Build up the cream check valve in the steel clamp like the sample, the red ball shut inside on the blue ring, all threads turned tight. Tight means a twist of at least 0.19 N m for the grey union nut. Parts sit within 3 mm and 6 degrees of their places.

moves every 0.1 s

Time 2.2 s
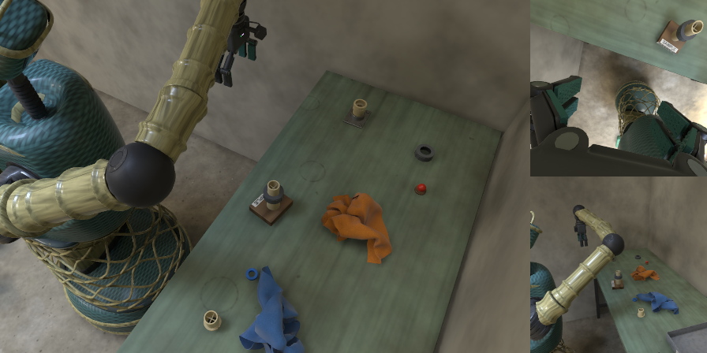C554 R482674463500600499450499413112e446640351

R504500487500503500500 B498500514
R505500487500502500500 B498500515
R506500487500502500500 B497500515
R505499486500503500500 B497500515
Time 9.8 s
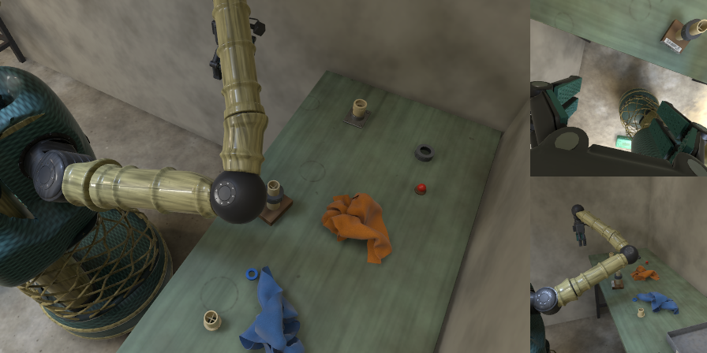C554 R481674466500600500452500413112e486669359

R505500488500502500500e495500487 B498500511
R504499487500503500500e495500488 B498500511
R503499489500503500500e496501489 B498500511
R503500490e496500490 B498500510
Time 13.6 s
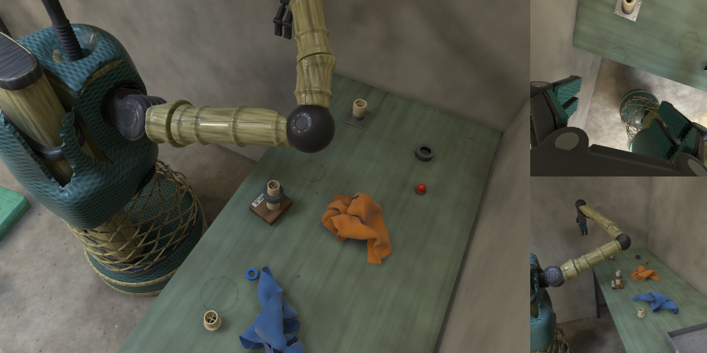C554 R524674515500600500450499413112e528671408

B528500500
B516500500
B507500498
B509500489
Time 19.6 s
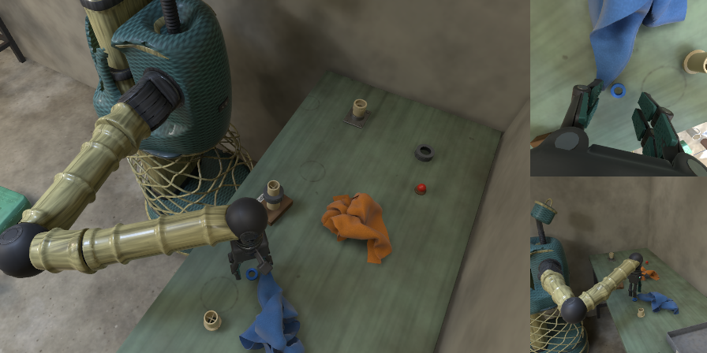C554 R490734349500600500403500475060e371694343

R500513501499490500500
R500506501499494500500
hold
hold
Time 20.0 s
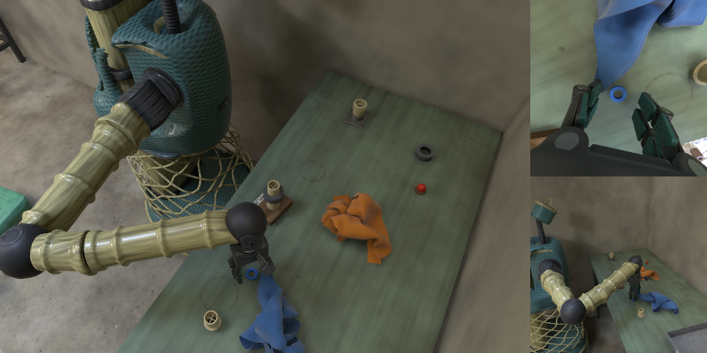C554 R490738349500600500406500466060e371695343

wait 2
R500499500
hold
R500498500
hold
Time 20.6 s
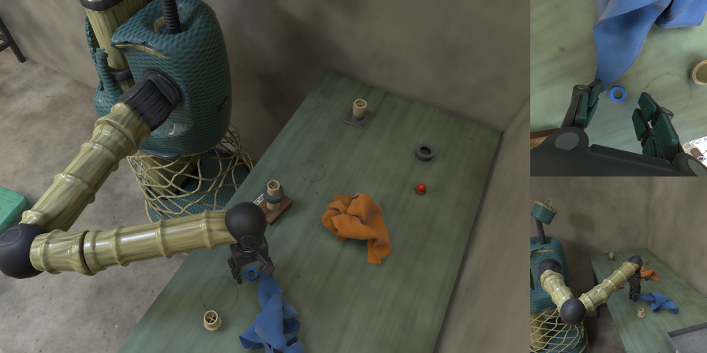C554 R489738349500600500406500466060e371695343

hold
hold
R501509501500500500489
R502517502501500500486
R501516502
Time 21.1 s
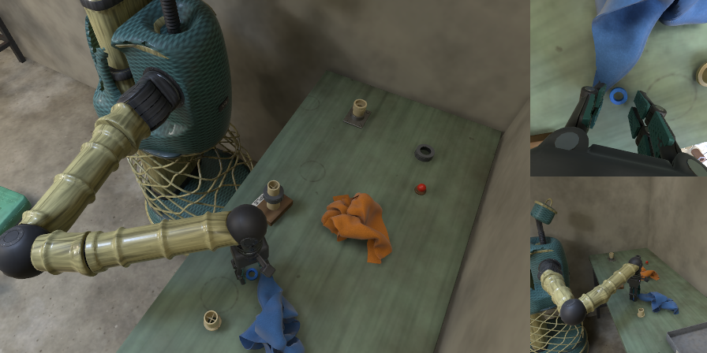C554 R490741349500600500406500466046e371695343

R500511501
R500505501
hold
hold
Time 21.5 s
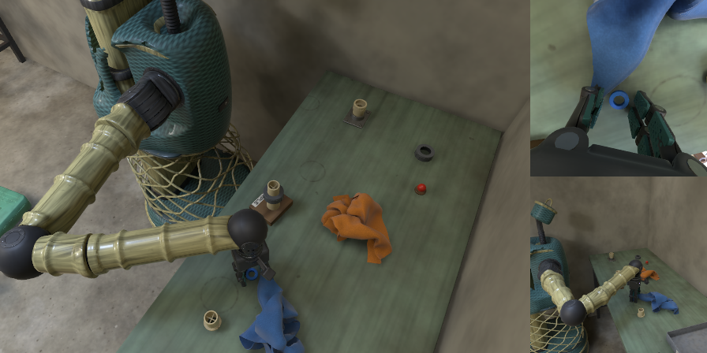C554 R490745349500600501406500466046e371696343

R500499501500500500460
R500499501500500500460
R500500501499500500460
R500500500499500500471
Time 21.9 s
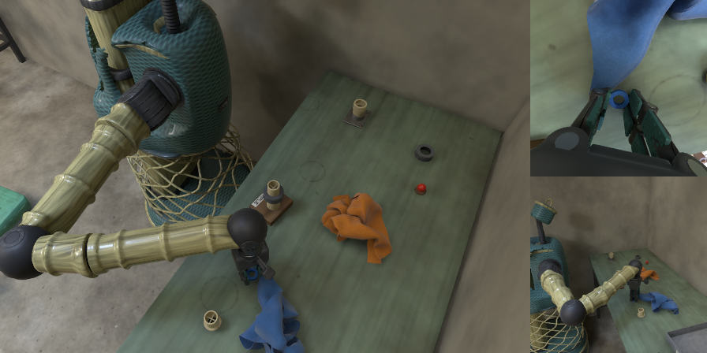C554 R490744350500600500406500466029e371696343

hold
hold
R500495501
R501485501
R503473505
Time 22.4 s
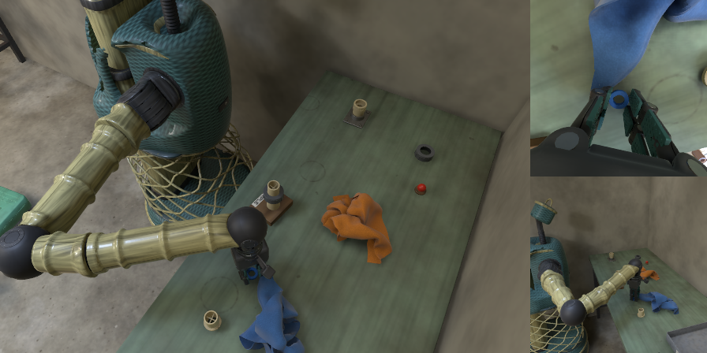C554 R490742349500600500406500466029e371695343

R507463512
R513459521e518483497
R518461530
R522468536
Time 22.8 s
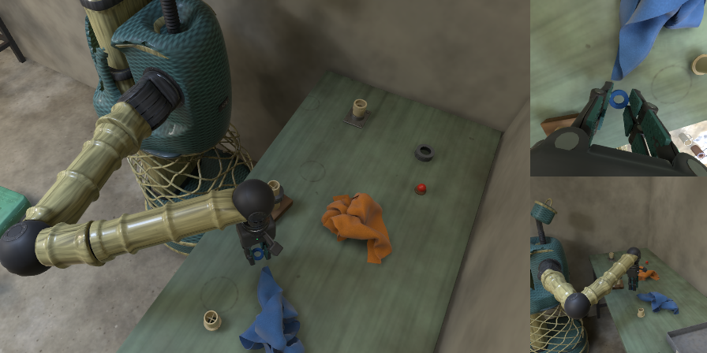C554 R495725358500600499406500466029e378688342

R524471539
R525476542501499500500
R526479543
R527482544
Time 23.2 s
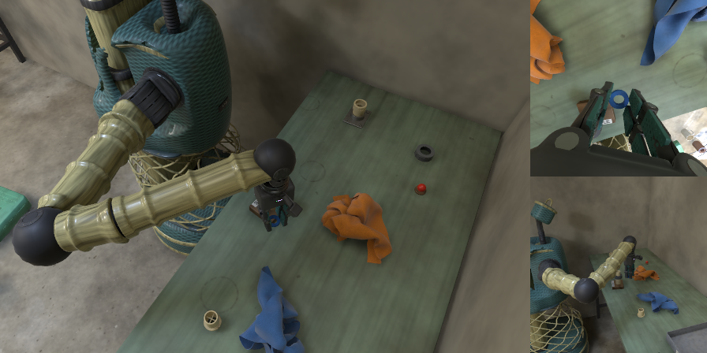C554 R505716373500600499406500465029e393675342

R527484545
R527487545
R528488545
R528490546e542477510
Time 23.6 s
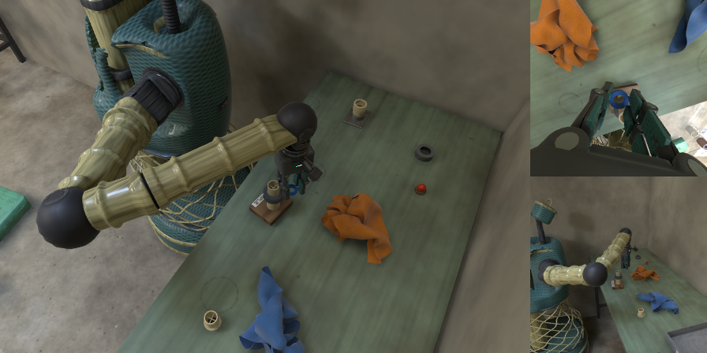C554 R516709392500600499406499465029e410662345

R528491546e543479511
R528493546
R528493546
R529494546
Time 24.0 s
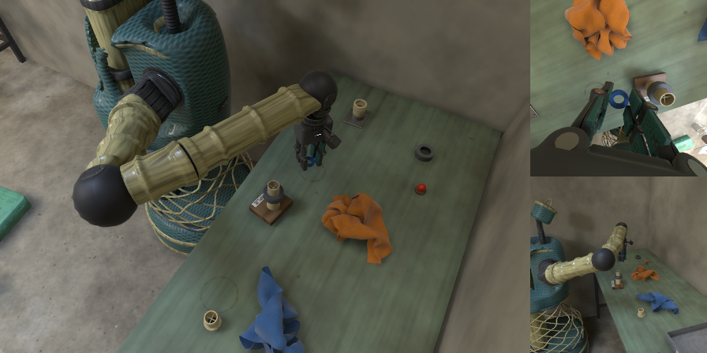C554 R530705414500600499406499465029e429651351

R529495546
R528497546
R529498547
R529499547
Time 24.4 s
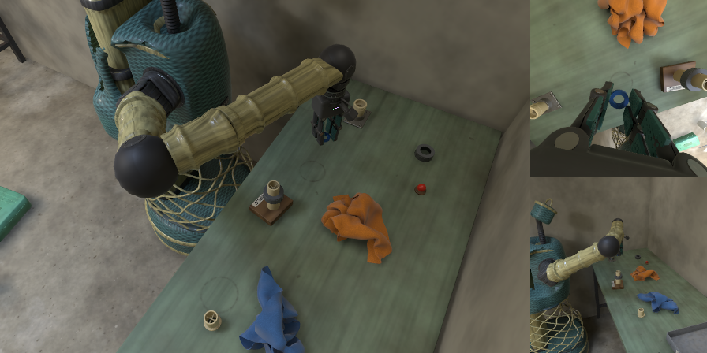C554 R543703434500600499406499465029e449643361

R529500546
R528501546
R528501546
R529503546
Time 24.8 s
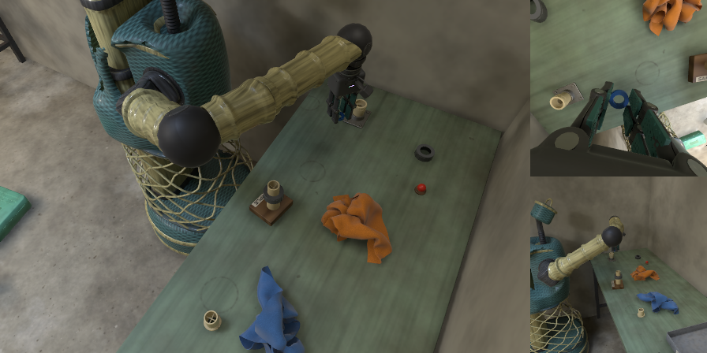C554 R556703454499600499406499465029e467637374

R529505546
R529507546
R528508546
R527510544
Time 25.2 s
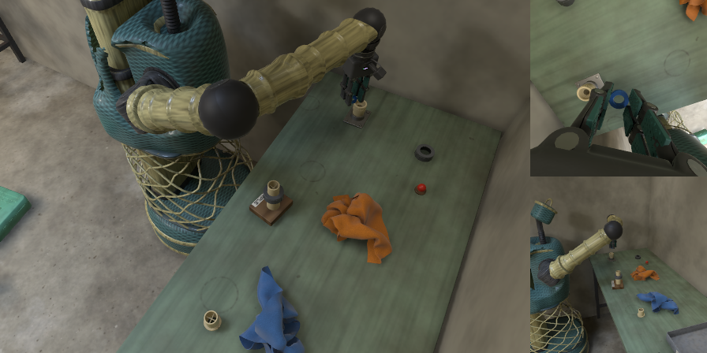C554 R568706474499600499406499465029e485636389

R527514543
R524518537
R519520529
R512518518
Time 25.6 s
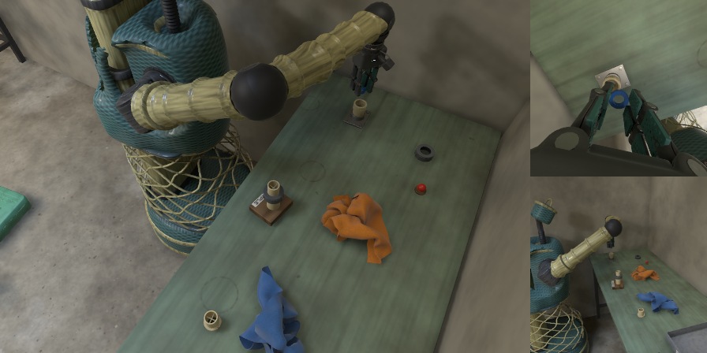C554 R577712488499600499406499465029e499638402

R506515508
R502510502
hold
hold
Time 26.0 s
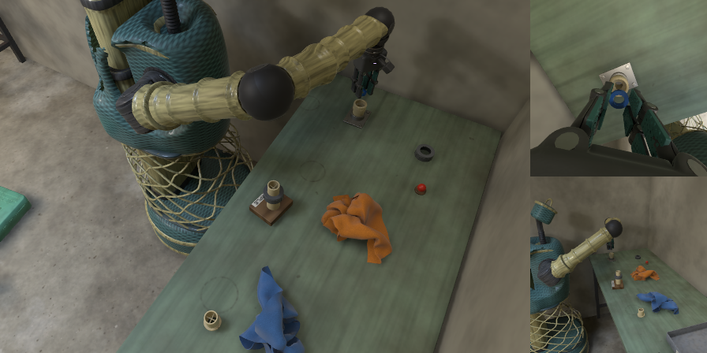C554 R580717492500600500406500465029e501640404

hold
R502508499
R503516498
R503521497
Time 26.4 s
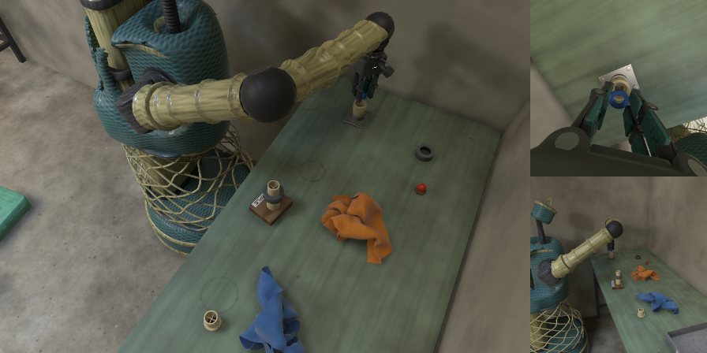C554 R580721492500600500406500465029e502642403

R502520498
R501514499
R500508500
R500505500
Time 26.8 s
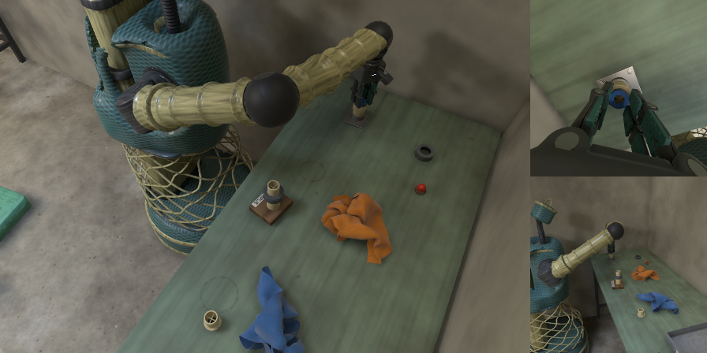C554 R581727491500600500406500465029e504645403

R500504500
hold
hold
hold
R500500500500500500510
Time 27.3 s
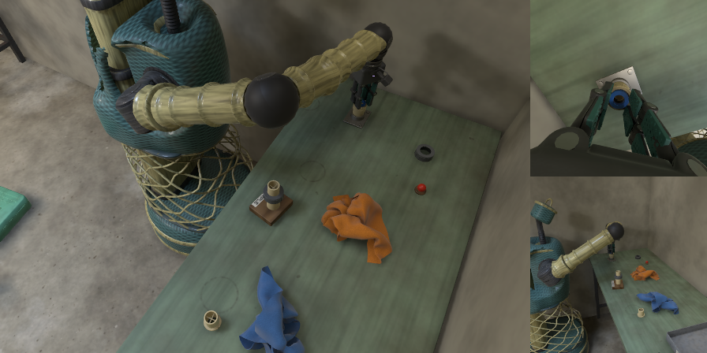C554 R581728491500600500406500465029e504645403

hold
hold
hold
hold
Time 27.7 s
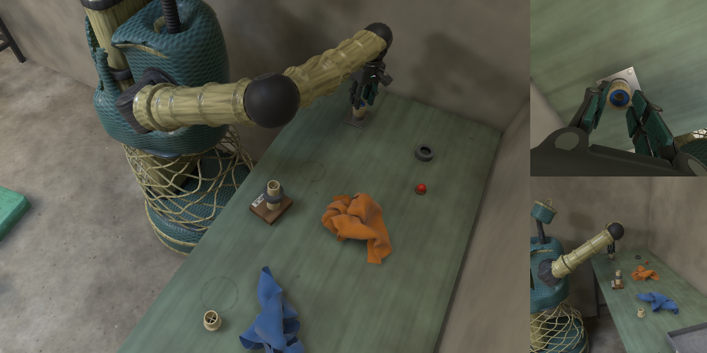C554 R581728491500600500406500465039e504645403

hold
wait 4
R503496494500500500503
R506491486500500500507
R512490474
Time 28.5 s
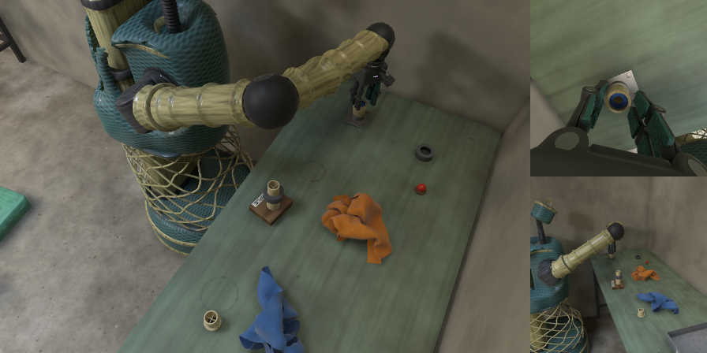C554 R582727488500600500406500465046e503645401

R517492465500500500503
R520495458
R521496455500500500503
R522497455
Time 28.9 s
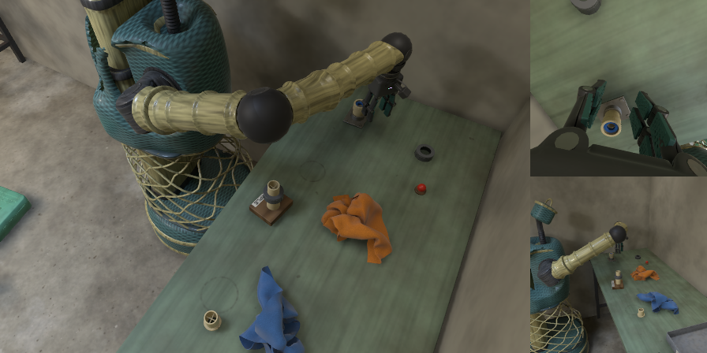C554 R589724473500600500406500465051e500648394

R522498455
R522500455
R522501454
R521502454
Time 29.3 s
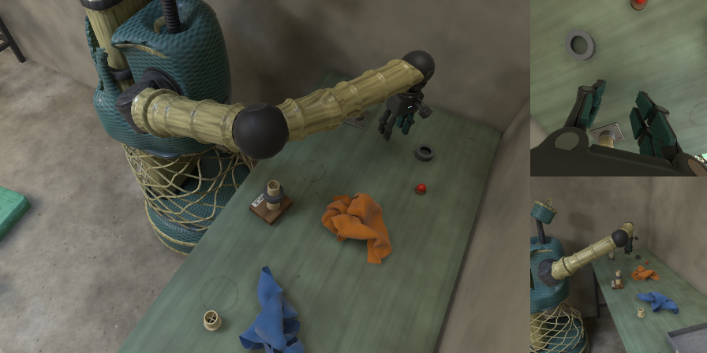C554 R600724450500600501406500465052e498653388

R521503454
R522504454
R522505455
R521508458
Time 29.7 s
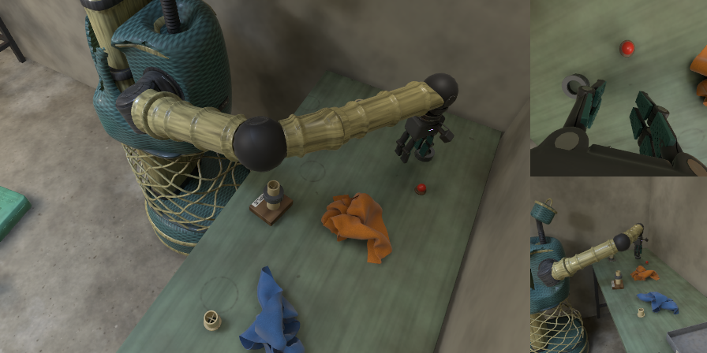C554 R609725430499600501406500465052e498659384

R520510460
R516512466
R512514475
R507512486
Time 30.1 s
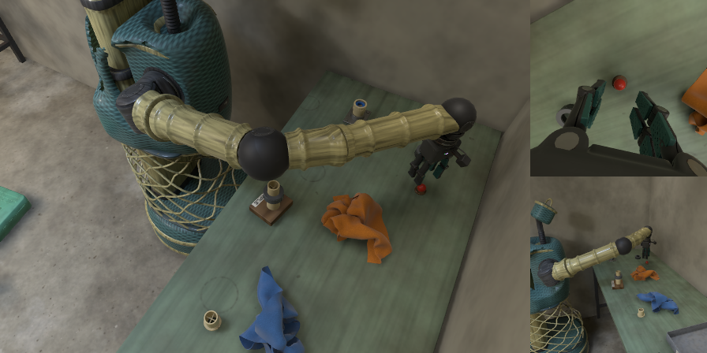C554 R615730416499600501406500465052e500665383

R503509494
R501504498
hold
hold
R500500501
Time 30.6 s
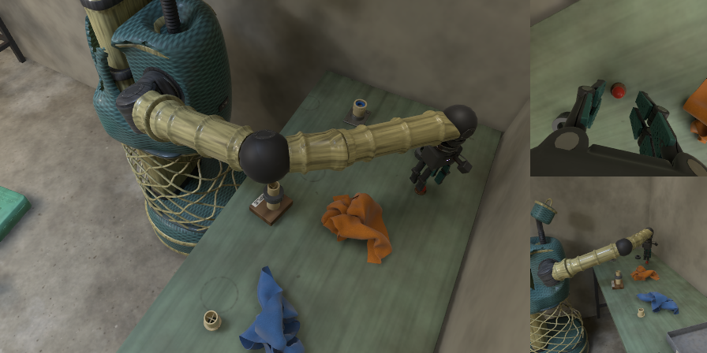C554 R616733413500600500406500465052e501667382

hold
R500503501500501500491
R500510501
R501516501500500500489
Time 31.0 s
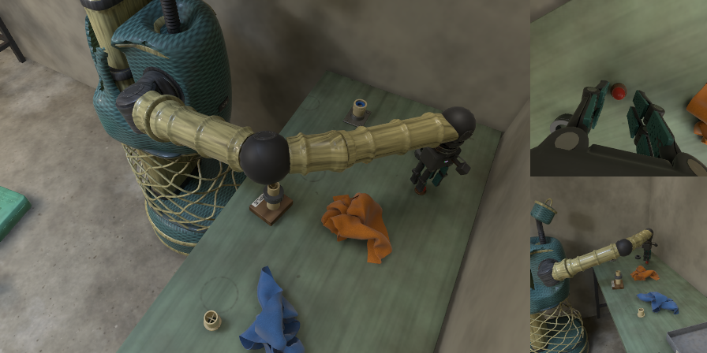C554 R616736413500600500406500466040e501668382

R501519500
R500516500
R499511500
R499505501
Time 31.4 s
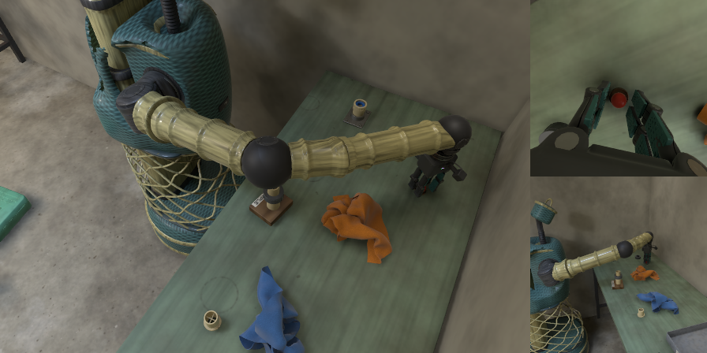C554 R617742413500600500406500466039e502671382

hold
hold
hold
R500500500500500500461
hold
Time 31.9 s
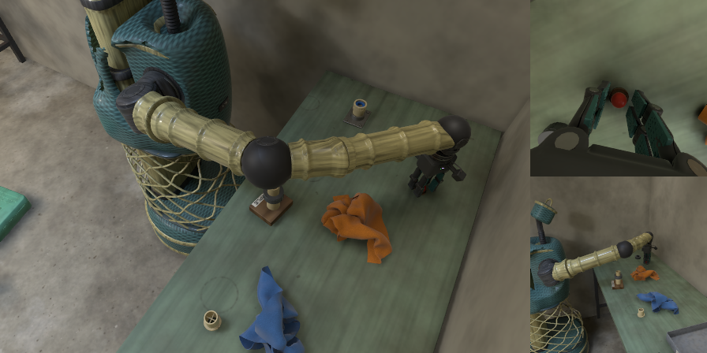C554 R616742413500600500406500466039e502671381

hold
hold
hold
hold
R500495500
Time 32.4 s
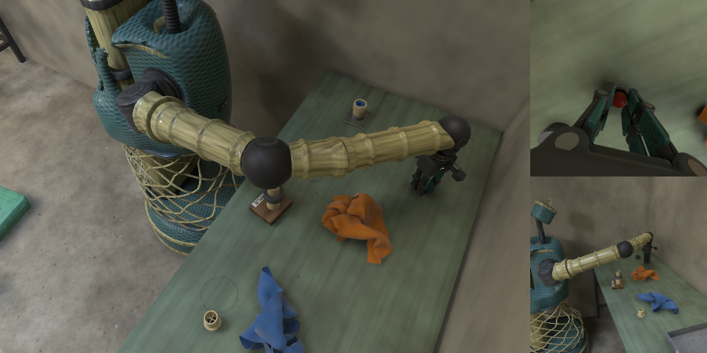C554 R616742413500600500406500466022e502671381

R500486501
R497476508
R491468518
R486468529e493475506
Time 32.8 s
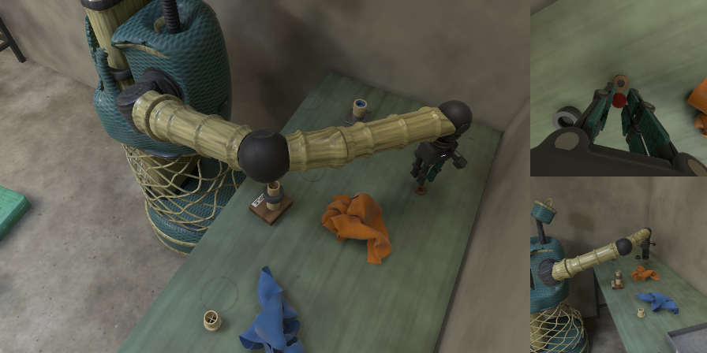C554 R614731418500600500406500466022e500666382

R482472537
R480479543
R479483545
R478486546
